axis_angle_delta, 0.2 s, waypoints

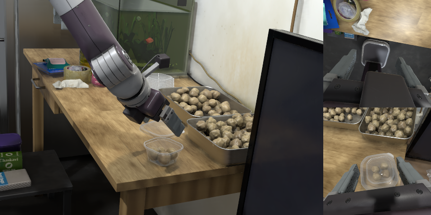R 555 -487 101, 67 30 -68, 40 -92 0, 86. L 448 40 233, 0 0 -100, 0 -100 0, 94. Camera 138 -1291 454, 43 84 -33, 90 -43 9

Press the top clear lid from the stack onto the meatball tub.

right position: 0.0 0.0 0.0; gripper: 8.2
left rotation: -0.69 -0.72 0.08 0.1
